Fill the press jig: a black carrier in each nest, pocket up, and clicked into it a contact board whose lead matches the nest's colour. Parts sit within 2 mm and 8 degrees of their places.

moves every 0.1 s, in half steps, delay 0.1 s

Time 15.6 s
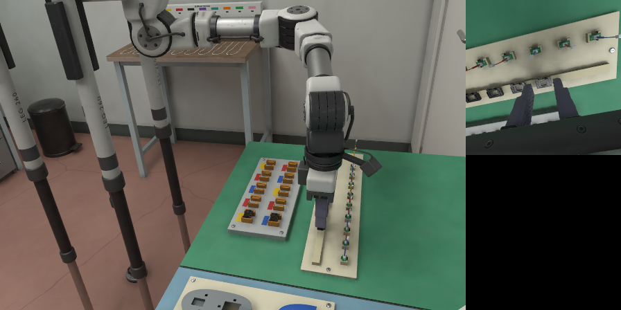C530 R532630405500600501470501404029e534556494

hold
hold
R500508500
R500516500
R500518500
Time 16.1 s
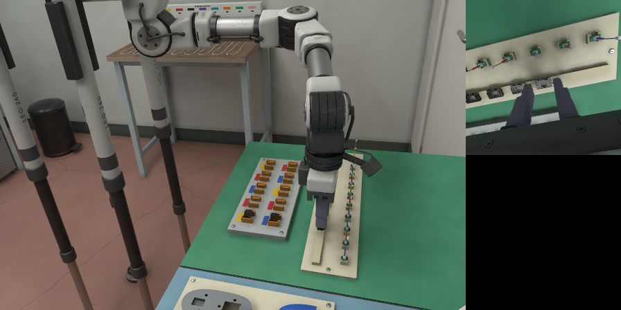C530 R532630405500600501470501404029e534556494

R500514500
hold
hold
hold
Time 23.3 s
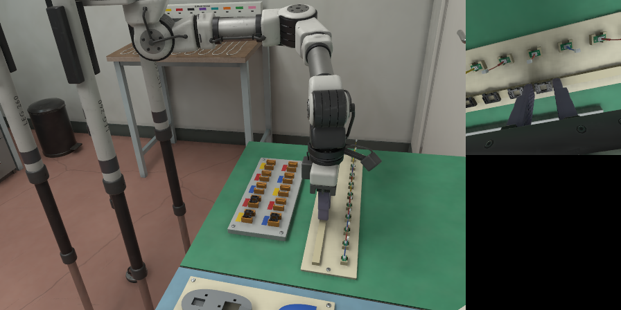C530 R535633415500600501471501404023e535557503

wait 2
R498494501
R498484501
R486476508
R463472516
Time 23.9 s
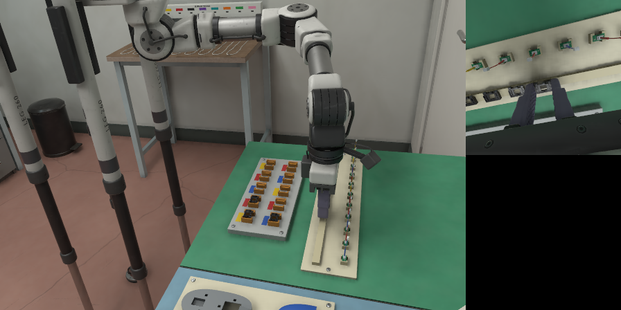C530 R535632415500600501470501404023e535556503

R441478526
R426486532
R426496532e502502524
R435502527e501502513
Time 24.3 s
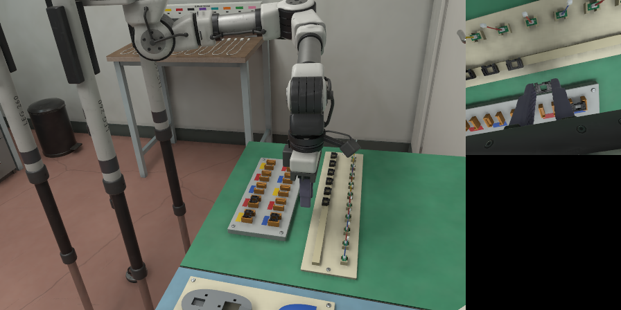C530 R525627419500600501471501404023e535552507

R452506520e501506511
R469506515e500500504
R483504507
hold
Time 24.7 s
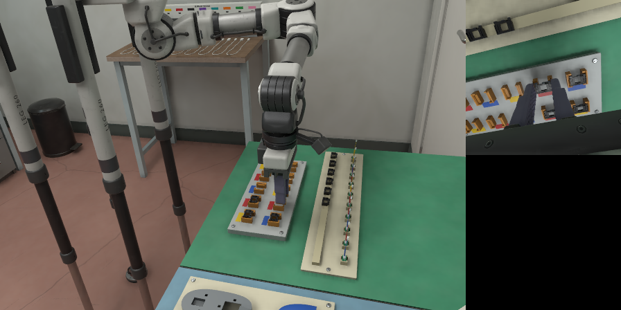C530 R514628423500600500471500404023e535553510

hold
R500500500
hold
R500504500
R500510500
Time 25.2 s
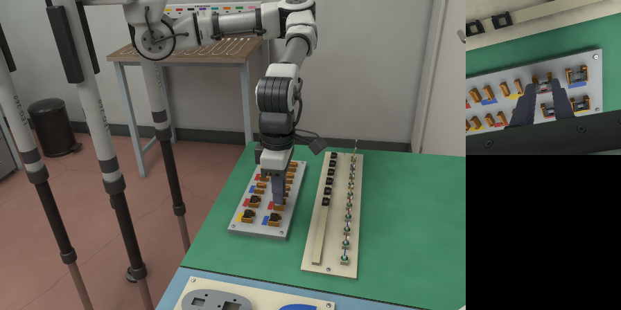C530 R513628423500600501471501404023e535553509

R500514500
R502514499
R502510499
hold
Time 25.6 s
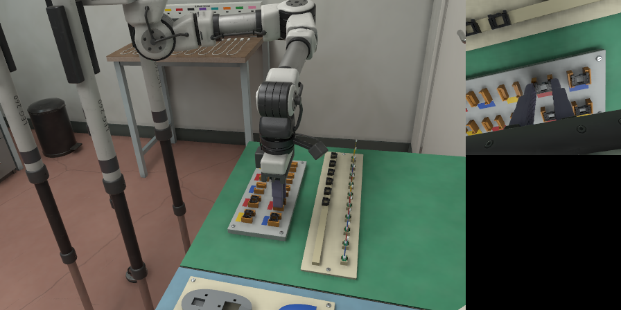C530 R513631423500600501471501404023e535554509

hold
R500502500500500500510
R500502500500500500506
hold
hold
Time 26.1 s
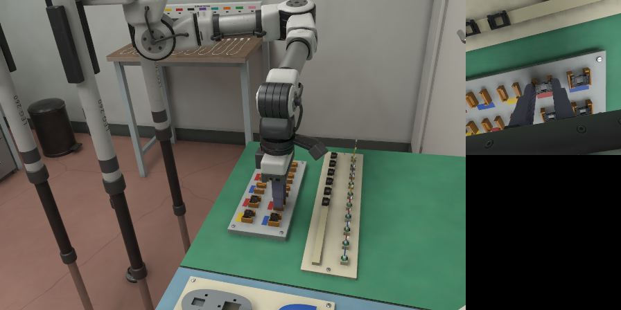C530 R513631423500600500470500404031e535554509

R500500500
R500490500
R504480500
R530478500
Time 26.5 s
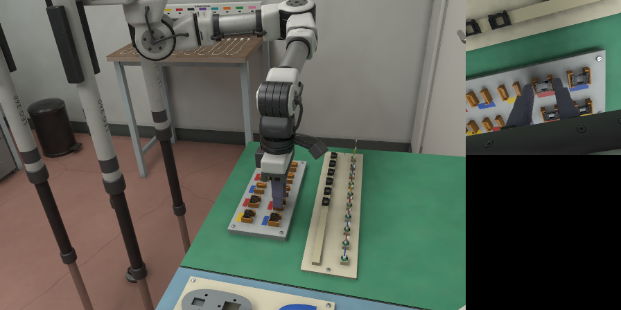C530 R513630423500600500470500404029e535554509

R557486500
R581500501
R587508500
R578512500
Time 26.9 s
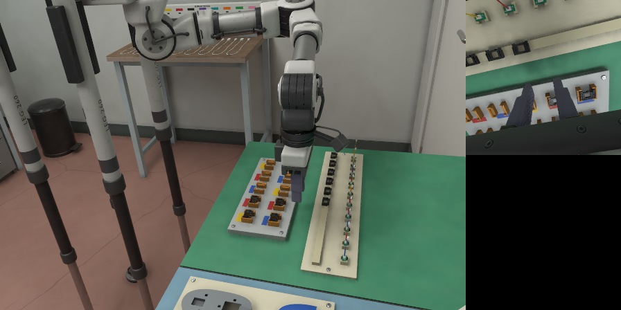C530 R526628424500600501471501404029e535553512

R563510502
R544508501
R528504501
R513502499
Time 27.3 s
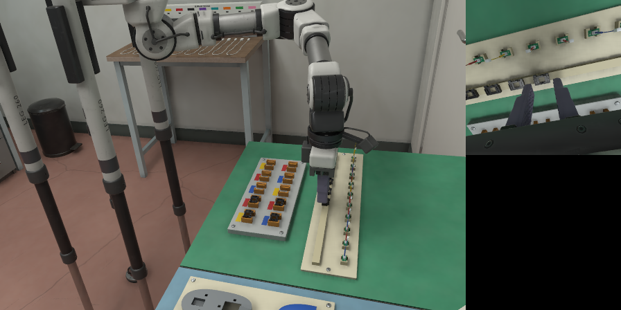C530 R537630424499600501470501404029e535554513

hold
hold
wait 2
R499508498
R499514498
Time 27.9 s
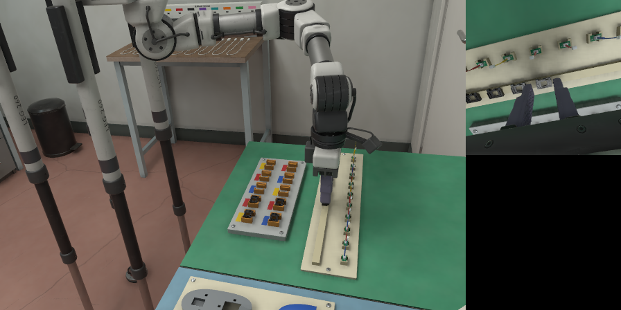C530 R538630424500600501471501404029e535554513

R499516498
R500512500
R500508500
hold
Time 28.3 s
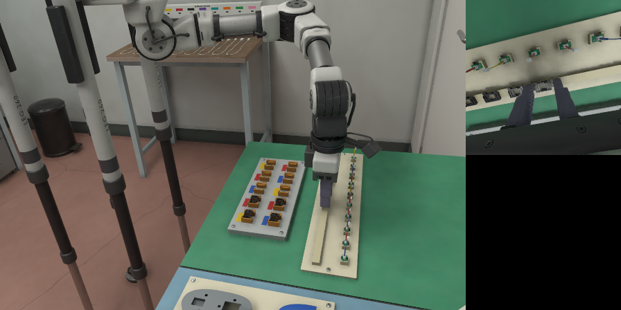C530 R538633424500600501470501404029e535556512

hold
R500500500500500500490
hold
hold
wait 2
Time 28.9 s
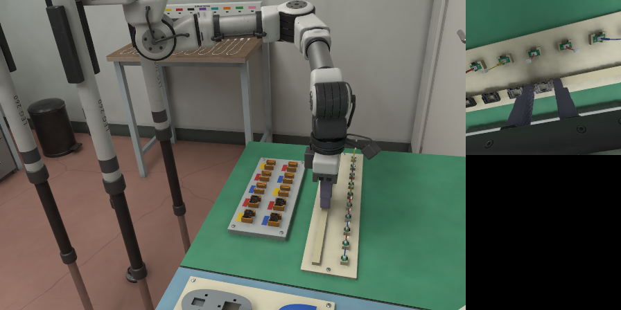C530 R538633424500600501470501404025e535556512

hold
R500498500
R498488501
R493476504
R470472517
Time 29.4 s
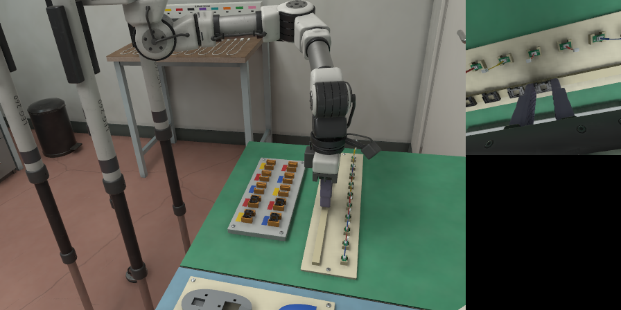C530 R538632424500600501470501404023e535555512

R445476529
R421486539
R410492544
R406498546e498498529
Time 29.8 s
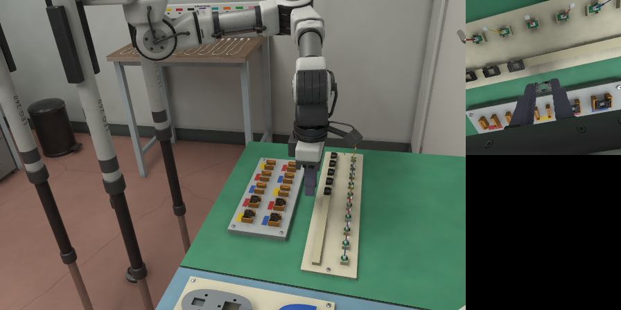C530 R528628429500600500471500404023e535552517

R413500544
R424504540
R440504531
R457506522
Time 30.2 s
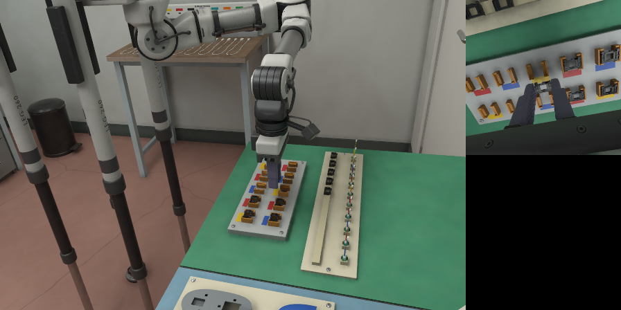C530 R510627437500600500471500404023e534551522

R473504513
R487502505
hold
R500500500
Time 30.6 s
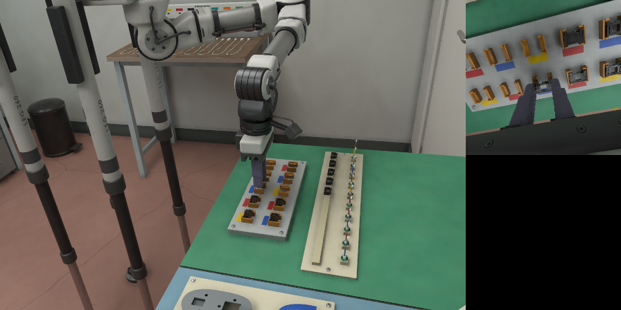C530 R504628440500600500471500404023e534551523

hold
R500502500
R500506500
R500512500
R500514500
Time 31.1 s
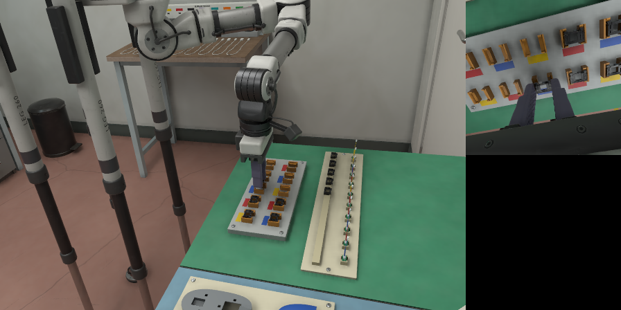C530 R504629440500600500471500404023e534551523

R500512500
R502508499
hold
hold
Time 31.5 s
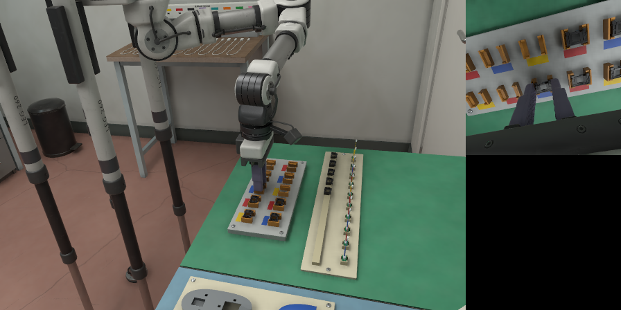C530 R504631440500600500470500404023e534552523

hold
R500502500500500500510
R500502500500500500506
hold
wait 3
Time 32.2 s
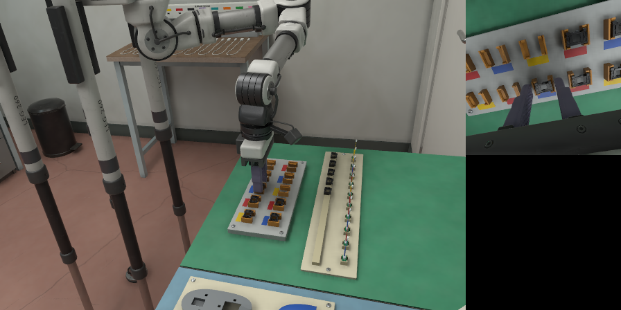C530 R504631440500600500470500404031e534552523

R500494500
R500482500
R519474496
R548474492
R576490485
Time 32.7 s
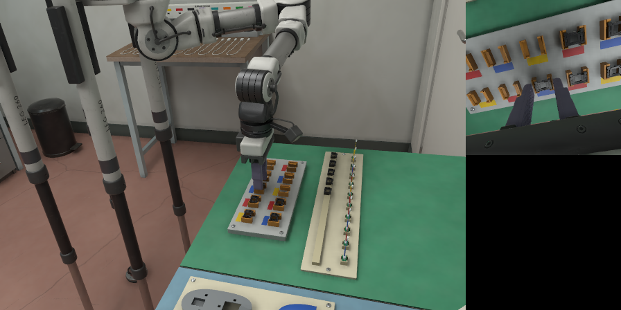C530 R505628440500600500470500404029e534551523

R595504481
R599510481
R599510481
R590508481
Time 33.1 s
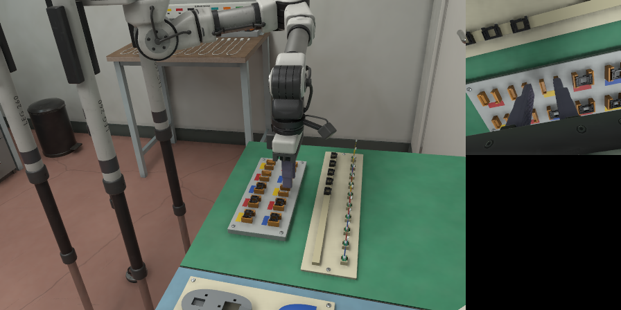C530 R523628437499600501471500404029e534551525

R576508485
R556506489
R537504493
R520502495
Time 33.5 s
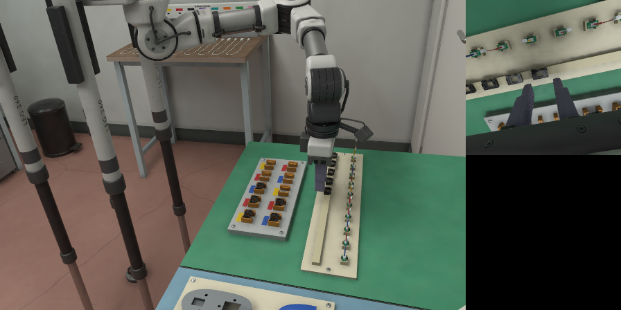C530 R538630434499600501470501404029e534553522

R510500497
R502500499
hold
hold
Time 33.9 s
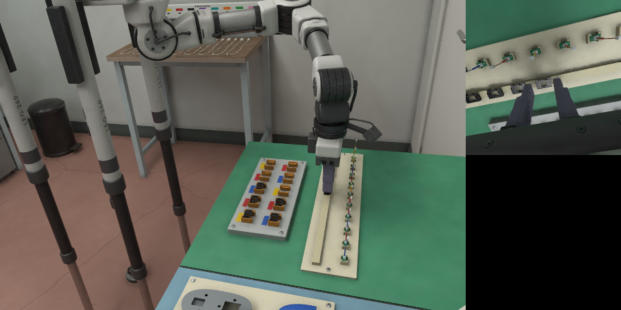C530 R541630434499600501470500404029e534553522

hold
R500508500e501512497
R500516500
R500518500
R500514500
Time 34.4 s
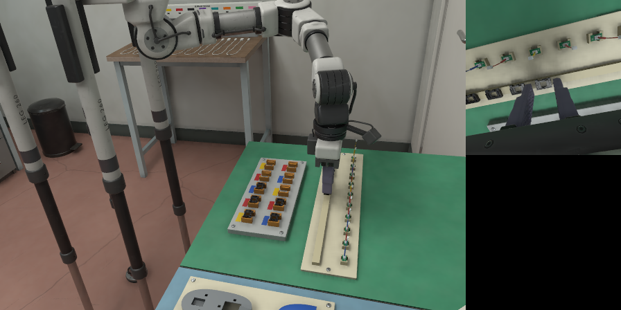C530 R541631434500600501470500404029e535555522

hold
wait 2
R500500500500500500490
hold
hold
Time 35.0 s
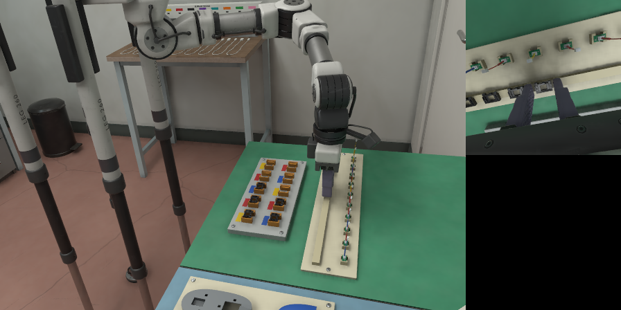C530 R541633434500600501470500404029e535555522

hold
hold
hold
R500494500
R500484500
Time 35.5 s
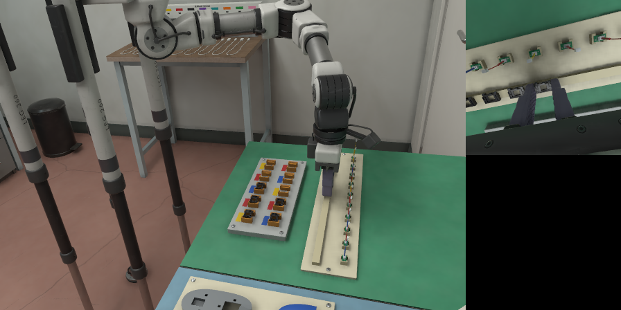C530 R541633434500600501470500404023e535555522

R485476502
R459472505
R433476508
R419486511
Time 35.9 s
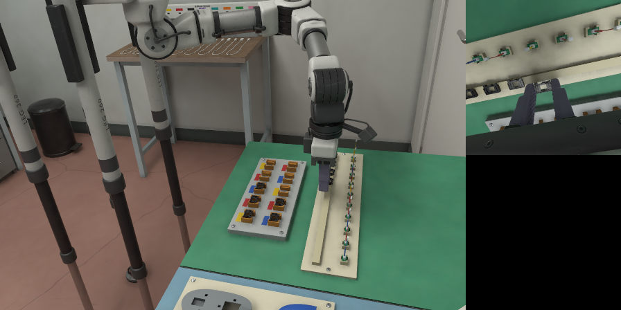C530 R537629434500600501470500404023e534553522

R419498511
R431504509
R448506506
R465506503
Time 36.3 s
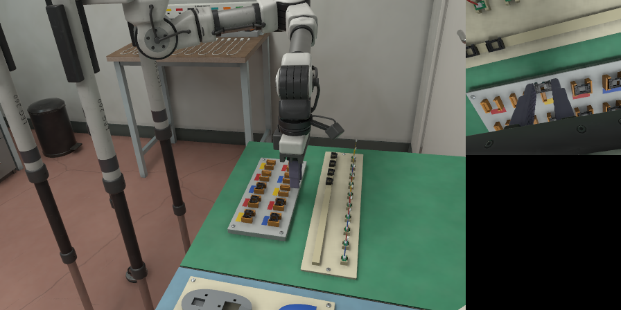C530 R522628435500600500470500404023e534551523

R480504502
hold
hold
hold
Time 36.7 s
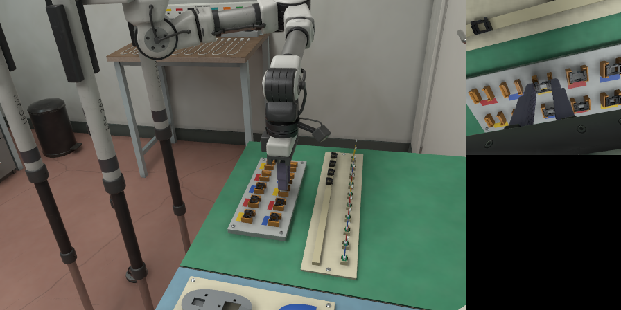C530 R517628436500600501470500404023e534551523

R500506500
R500512500
R500514500
R500512500
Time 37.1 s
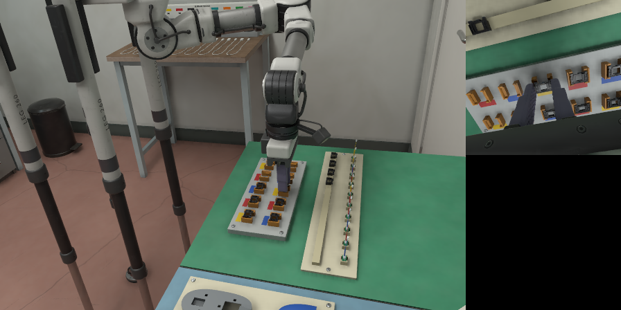C530 R517630436500600501470500404023e534552523

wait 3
R500500500500500500510
R500500500500500500506
hold
hold
